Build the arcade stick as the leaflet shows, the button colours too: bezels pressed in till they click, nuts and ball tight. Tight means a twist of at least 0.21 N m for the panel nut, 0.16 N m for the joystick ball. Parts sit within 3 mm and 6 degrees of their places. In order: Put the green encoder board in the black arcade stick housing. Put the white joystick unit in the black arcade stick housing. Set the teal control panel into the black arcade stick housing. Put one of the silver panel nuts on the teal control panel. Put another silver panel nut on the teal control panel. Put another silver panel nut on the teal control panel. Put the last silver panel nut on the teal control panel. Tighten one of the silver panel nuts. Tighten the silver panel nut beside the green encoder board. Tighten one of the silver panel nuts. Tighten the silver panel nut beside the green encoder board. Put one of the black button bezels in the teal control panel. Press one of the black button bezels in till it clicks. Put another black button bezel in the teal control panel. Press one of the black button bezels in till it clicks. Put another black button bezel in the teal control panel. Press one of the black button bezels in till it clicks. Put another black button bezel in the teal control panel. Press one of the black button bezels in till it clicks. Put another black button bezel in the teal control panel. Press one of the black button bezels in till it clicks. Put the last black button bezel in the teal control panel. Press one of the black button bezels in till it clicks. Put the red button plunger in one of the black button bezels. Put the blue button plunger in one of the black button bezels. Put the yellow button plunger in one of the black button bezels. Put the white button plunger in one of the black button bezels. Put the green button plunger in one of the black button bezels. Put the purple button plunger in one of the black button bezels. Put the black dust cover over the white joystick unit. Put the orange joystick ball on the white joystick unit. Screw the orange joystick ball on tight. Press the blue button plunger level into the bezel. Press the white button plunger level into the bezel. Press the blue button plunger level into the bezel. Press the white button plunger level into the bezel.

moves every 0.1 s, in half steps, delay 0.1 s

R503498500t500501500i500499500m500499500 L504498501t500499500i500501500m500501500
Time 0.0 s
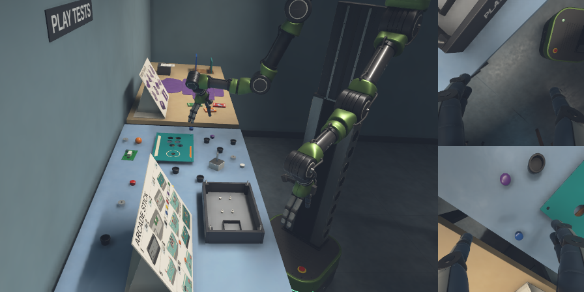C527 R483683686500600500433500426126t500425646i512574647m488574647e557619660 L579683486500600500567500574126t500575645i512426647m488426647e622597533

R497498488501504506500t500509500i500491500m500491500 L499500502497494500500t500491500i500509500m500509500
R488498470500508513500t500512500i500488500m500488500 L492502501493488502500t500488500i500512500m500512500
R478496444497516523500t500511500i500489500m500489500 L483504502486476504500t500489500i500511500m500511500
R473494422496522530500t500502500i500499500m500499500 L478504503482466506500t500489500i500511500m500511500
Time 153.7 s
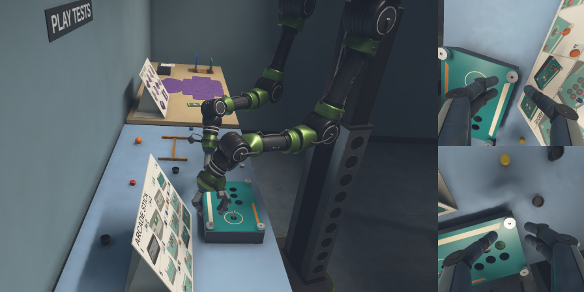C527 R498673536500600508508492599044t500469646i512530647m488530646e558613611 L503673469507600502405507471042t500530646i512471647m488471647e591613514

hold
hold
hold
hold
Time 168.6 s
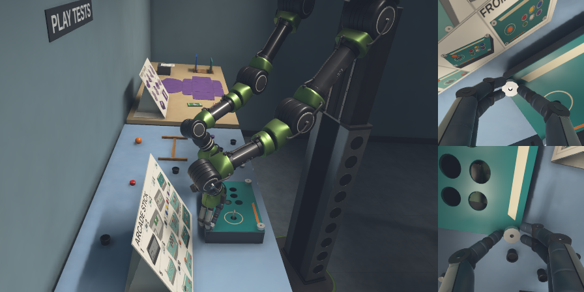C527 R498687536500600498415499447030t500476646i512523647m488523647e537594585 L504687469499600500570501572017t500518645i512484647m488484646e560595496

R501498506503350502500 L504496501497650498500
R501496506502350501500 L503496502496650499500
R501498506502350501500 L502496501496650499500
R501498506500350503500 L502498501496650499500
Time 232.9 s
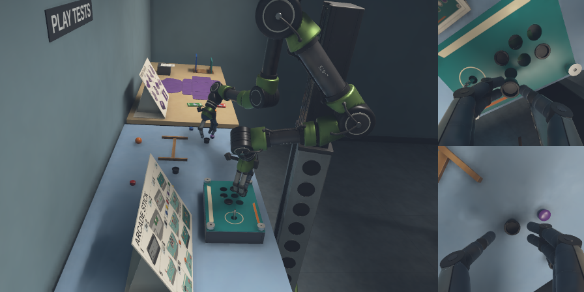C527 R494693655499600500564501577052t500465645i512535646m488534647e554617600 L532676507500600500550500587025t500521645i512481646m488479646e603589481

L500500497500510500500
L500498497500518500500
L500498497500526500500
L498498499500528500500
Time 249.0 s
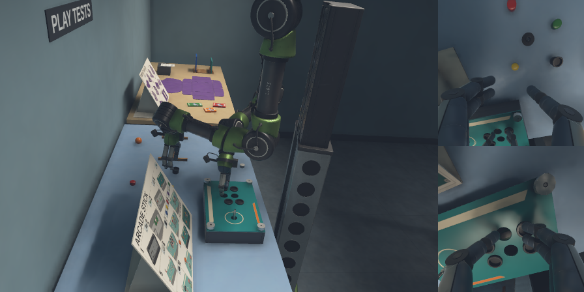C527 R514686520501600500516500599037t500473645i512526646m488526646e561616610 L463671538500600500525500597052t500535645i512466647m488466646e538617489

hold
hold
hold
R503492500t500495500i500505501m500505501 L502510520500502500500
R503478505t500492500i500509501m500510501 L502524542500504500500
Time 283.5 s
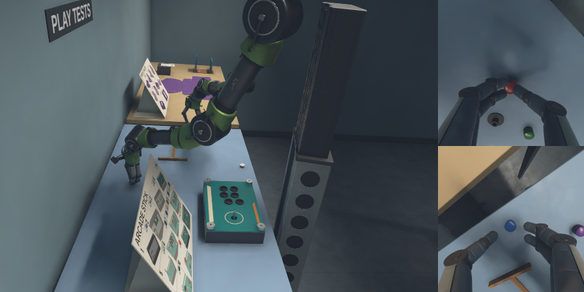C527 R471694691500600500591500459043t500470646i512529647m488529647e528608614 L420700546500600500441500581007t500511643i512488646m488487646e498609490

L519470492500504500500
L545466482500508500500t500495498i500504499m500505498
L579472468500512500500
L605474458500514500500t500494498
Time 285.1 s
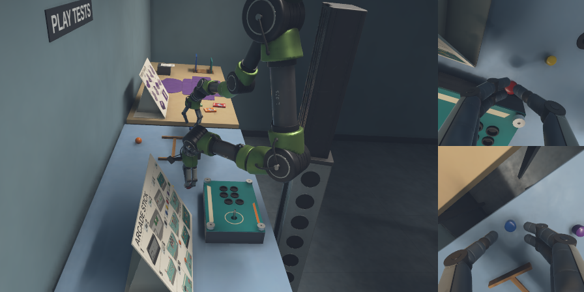C527 R471694691500600500591500459043t500470646i512529647m488529647e528608614 L485683521500600500467500594006t500512644i512490645m488487646e555611449

L625474452500516500500
L624474450500516500500
L620476452501516498500
L613476455501516498500
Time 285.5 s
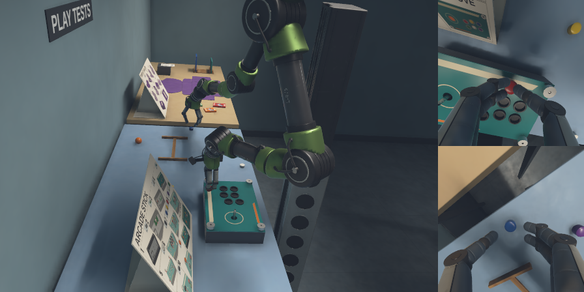C527 R471694691500600500591500459043t500470646i512529647m488529647e528608614 L503680515499600500474500597006t500512644i512490645m488487646e561605435

L597480462501516498500
L576484469500516500500
L553488478500516500500
L538492484498514499500
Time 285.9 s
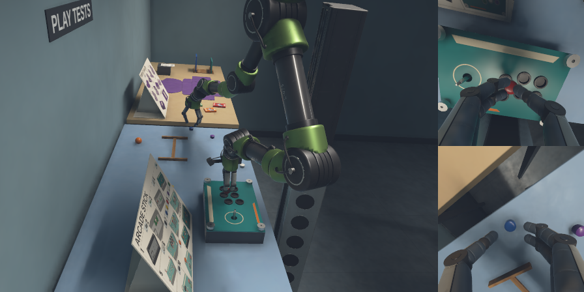C527 R471694691500600500591500459043t500470646i512529647m488529647e528608614 L519676508499600500484500599006t500512644i512490645m488487646e554595415

L525494492500512497500
hold
hold
L504500498500502500500
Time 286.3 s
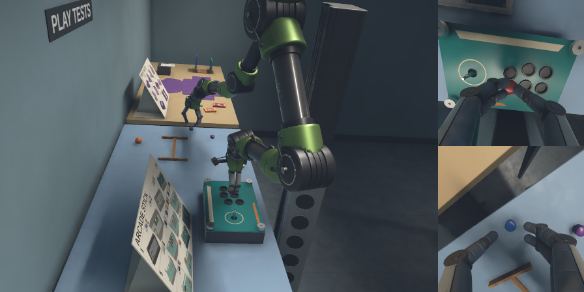C527 R471694691500600500591500459043t500470646i512529647m488529647e528608614 L522676507500600500489500599006t500512644i512490645m488487646e552594412

hold
hold
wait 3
L492516497
L484532498
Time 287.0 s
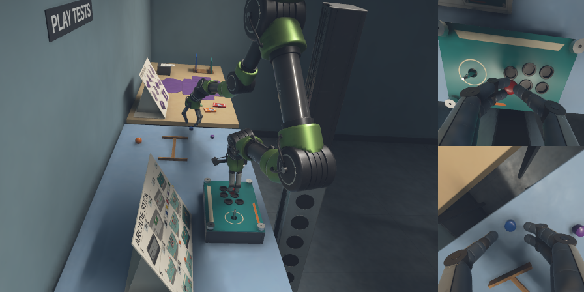C527 R471694691500600500591500459043t500470646i512529647m488529647e528608614 L522676507500600500490500599006t500512644i512490645m488487646e553594413

L484542498
L490538500
L496530499
L500522497
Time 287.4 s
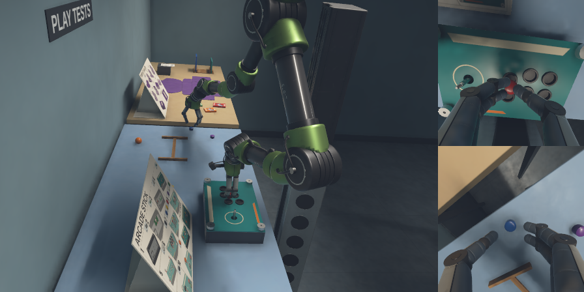C527 R471694691500600500591500459043t500470646i512529647m488529647e528608614 L519682507501600500490500599006t500512644i512490645m488487646e557596417

L500518497
L501516498
L501514498
L501514498
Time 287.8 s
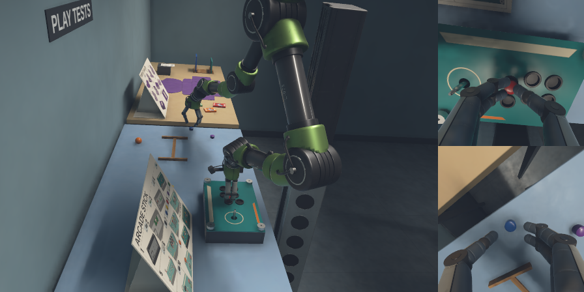C527 R471694691500600500591500459043t500470646i512529647m488529647e528608614 L519685507501600500490500599006t500512644i512490645m488487646e557597418

hold
hold
hold
hold
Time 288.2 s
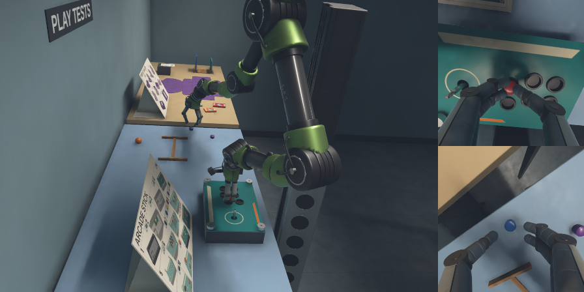C527 R471694691500600500591500459043t500470646i512529647m488529647e528608614 L519686507500600500490500599006t500511644i512490645m488487646e557597418

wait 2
L503494500
L504482501
L509466502
L516456502
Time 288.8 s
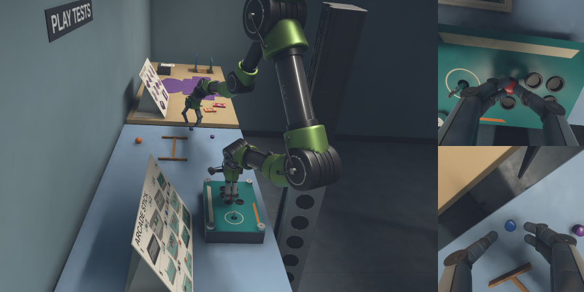C527 R471694691500600500591500459043t500470646i512529647m488529647e528608614 L519684507500600500490500599006t500512644i512490645m488487646e557597417

L517460501
L517470501
L510482500
hold
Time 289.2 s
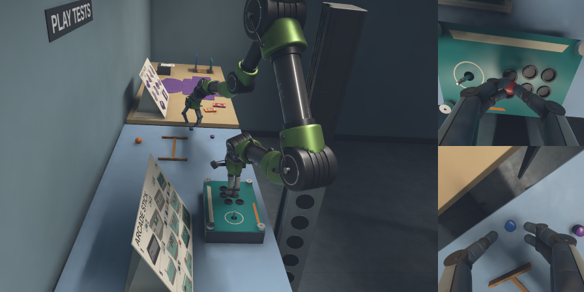C527 R471694691500600500591500459043t500470646i512529647m488529647e528608614 L522678507500600500490500599006t500512644i512490645m488487646e552595413

hold
hold
hold
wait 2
L495510493
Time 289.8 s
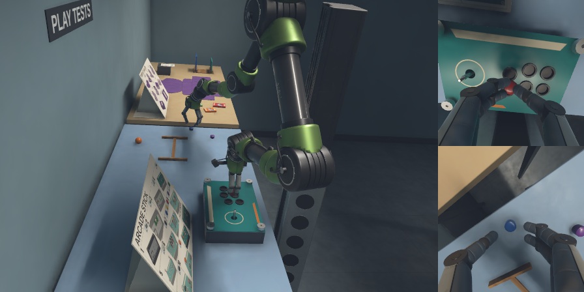C527 R471694691500600500591500459043t500470646i512529647m488529647e528608614 L522678507500600500490500599006t500512644i512490645m488487646e552595413

L489522491
L487528490
L492526494
L498520496
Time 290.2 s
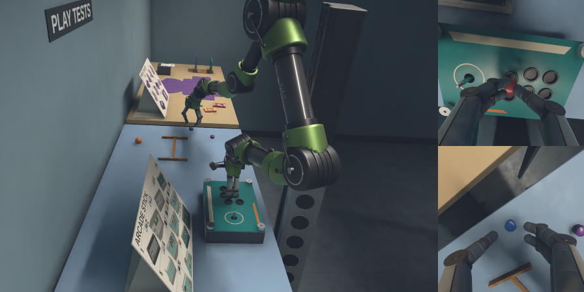C527 R471694691500600500591500459043t500470646i512529647m488529647e528608614 L520681506501600500490500599006t500512644i512490645m488487646e556595415

L500518497
L500516497
L501518498
L501516498
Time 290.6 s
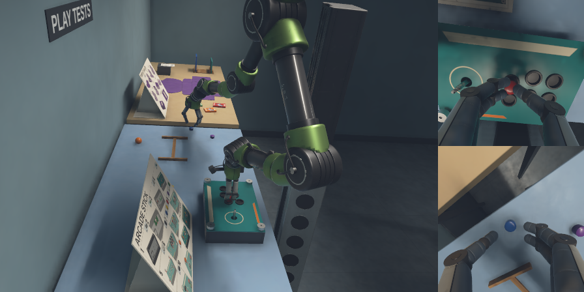C527 R471694691500600500591500459043t500470646i512529647m488529647e528608614 L520684506501600500490500599006t500512644i512490645m488487646e557596417

L503516500
hold
hold
L505510497
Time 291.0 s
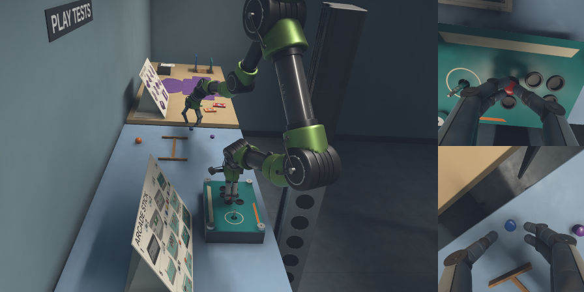C527 R471694691500600500591500459043t500470646i512529647m488529647e528608614 L519685506500600500490500600006t500511644i512490645m488486646e557596418

hold
hold
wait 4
L505498497
L507486498
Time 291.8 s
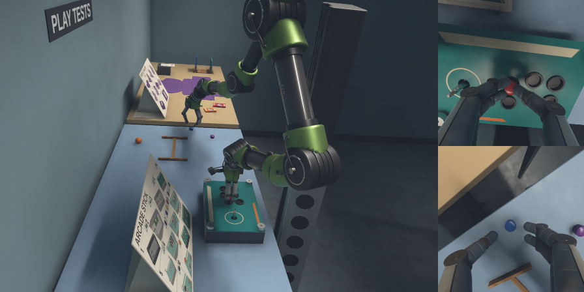C527 R471694691500600500591500459043t500470646i512529647m488529647e528608614 L519685506500600500490500600006t500512644i512490645m488486646e557596418

L510470500
L512458504
L512458504
L512468504
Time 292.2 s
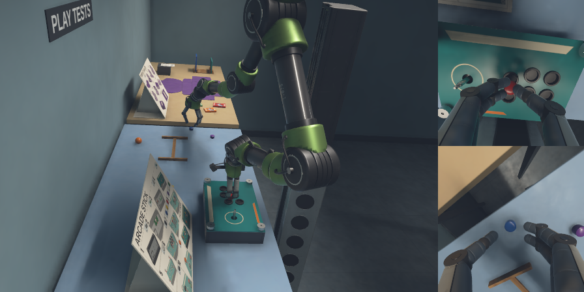C527 R471694691500600500591500459043t500470646i512529647m488529647e528608614 L521680507500600500490500600006t500512644i512490645m488486646e554595415

hold
hold
hold
hold
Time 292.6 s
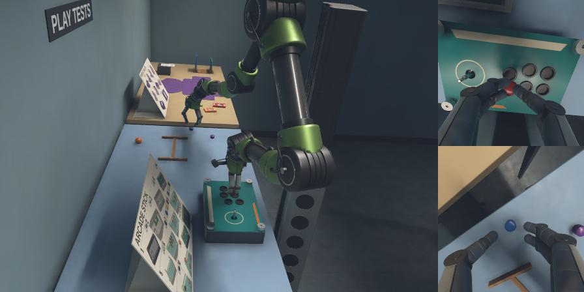C527 R471694691500600500591500459043t500470646i512529647m488529647e528608614 L522678507500600500490500599006t500512644i512490645m488486646e552595413

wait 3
L495510496
L491520493
L491526493
L494524495
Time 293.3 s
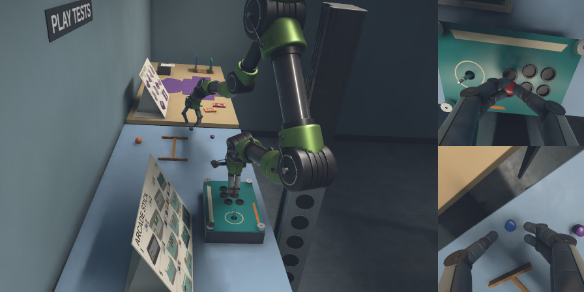C527 R471694691500600500591500459043t500470646i512529647m488529647e528608614 L521679507501600500490500599006t500512644i512490645m488486646e554595414

L500522497
L500520497
L501518498
L501516498
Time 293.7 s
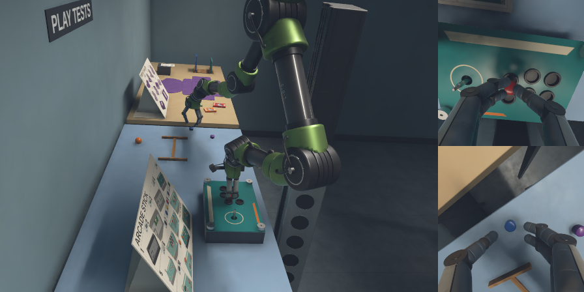C527 R471694691500600500591500459043t500470646i512529647m488529647e528608614 L520683507500600500490500599006t500512644i512490645m488486646e556596416

L501516498
L501516498
hold
hold
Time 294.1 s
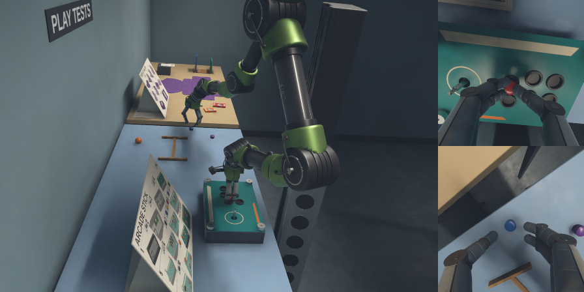C527 R471694691500600500591500459043t500470646i512529647m488529647e528608614 L520685507500600500490500599006t500510643i512490646m488485646e556596417

hold
hold
hold
hold
L504498498
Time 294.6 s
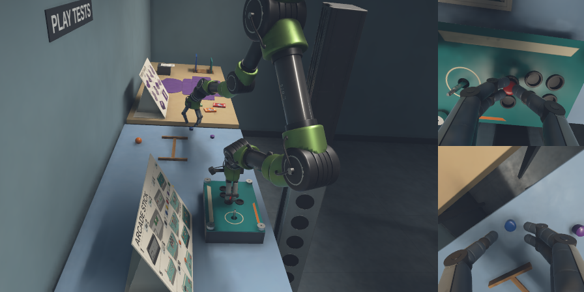C527 R471694691500600500591500459043t500470646i512529647m488529647e528608614 L520685507500600500490500600006t500510643i512489646m488485646e556597417

L506486499
L507472501
L509460502
L510460503
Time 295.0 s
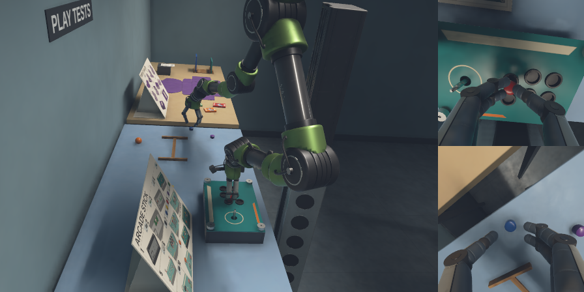C527 R471694691500600500591500459043t500470646i512529647m488529647e528608614 L520683507501600500490500599006t500511644i512490646m488486646e555596416

L510468500
L507482501
hold
hold
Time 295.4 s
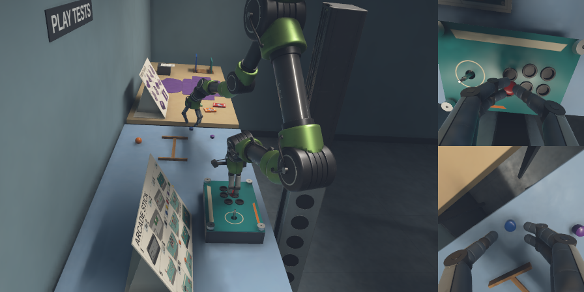C527 R471694691500600500591500459043t500470646i512529647m488529647e528608614 L521678507501600500490500599006t500511644i512490646m488486646e552595413

hold
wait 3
L495512496
L489524494
L488530493
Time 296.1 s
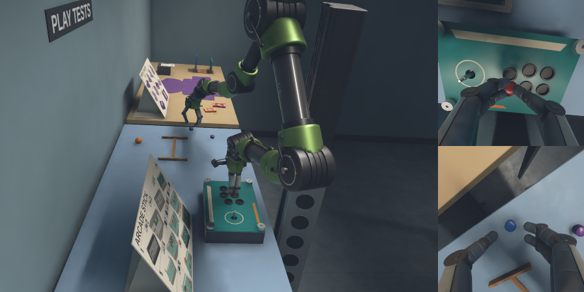C527 R471694691500600500591500459043t500470646i512529647m488529647e528608614 L521679507500600500490500600006t500511644i512490646m488486646e554595414

L494528495
L498524496
L500520497
L500518497
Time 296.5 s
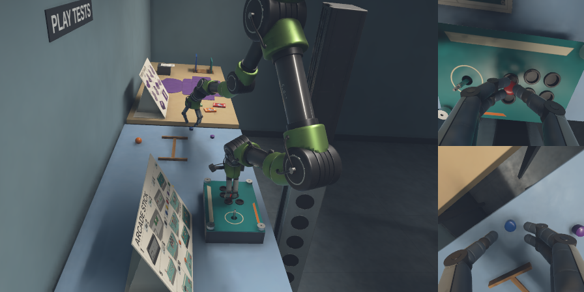C527 R471694691500600500591500459043t500470646i512529647m488529647e528608614 L520683507500600500490500599006t500511644i512490646m488486646e557596417

L501514498
L501512498
L503510500
L503510500
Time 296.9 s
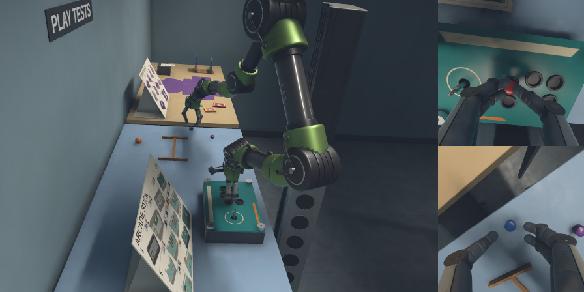C527 R471694691500600500591500459043t500470646i512529647m488529647e528608614 L519685506500600500490500600006t500511644i512490646m488486646e557597418

hold
hold
hold
hold
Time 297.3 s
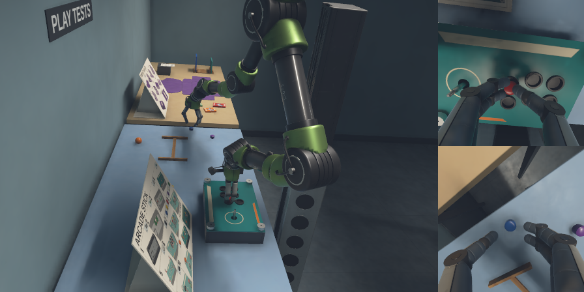C527 R471694691500600500591500459043t500470646i512529647m488529647e528608614 L519685507500600500490500600006t500511643i512490646m488485646e557597418

hold
L504498498
L506486499
L510470500
L512458502
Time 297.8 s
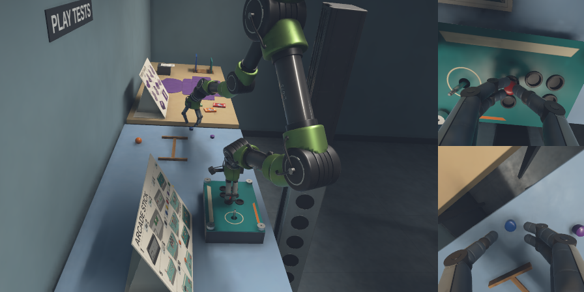C527 R471694691500600500591500459043t500470646i512529647m488529647e528608614 L520684507501600500490500599006t500511644i512490646m488486646e557597417

L513460503
L512468502
hold
L504490501
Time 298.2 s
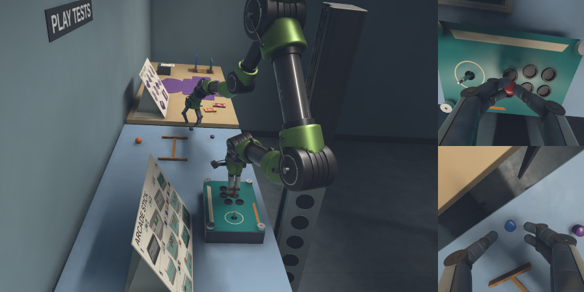C527 R471694691500600500591500459043t500470646i512529647m488529647e528608614 L522678507500600500490500599006t500511644i512490646m488486646e552595413

hold
hold
hold
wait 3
L494512498
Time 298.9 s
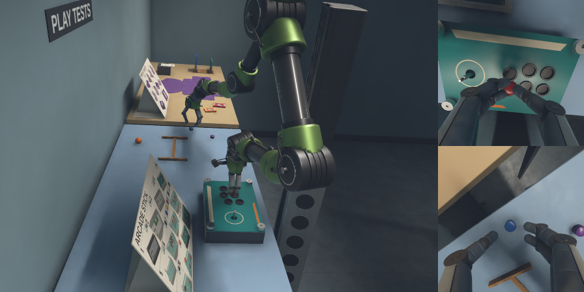C527 R471694691500600500591500459043t500470646i512529647m488529647e528608614 L522678507500600500490500599006t500511644i512490646m488486646e552595413

L487524497
L487532497
L491530498
L497524498
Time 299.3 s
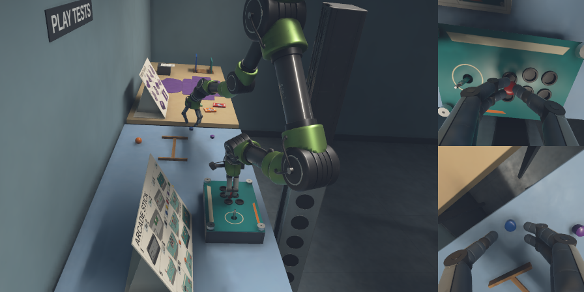C527 R471694691500600500591500459043t500470646i512529647m488529647e528608614 L520681507501600500490500599006t500511644i512490646m488486646e556596416

L500520497
L501516498
L501514498
L501512498
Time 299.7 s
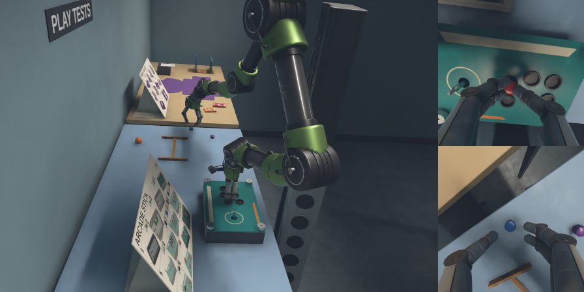C527 R471694691500600500591500459043t500470646i512529647m488529647e528608614 L519685507500600500490500600006t500511643i512490646m488486646e556597418

L503514500
L503512500
hold
hold
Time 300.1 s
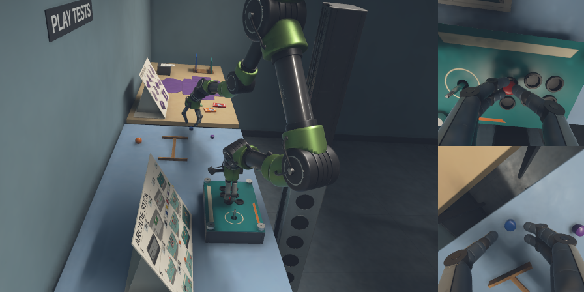C527 R471694691500600500591500459043t500470646i512529647m488529647e528608614 L519685507500600500490500600006t500510643i512489646m488484646e556597418

hold
hold
hold
hold
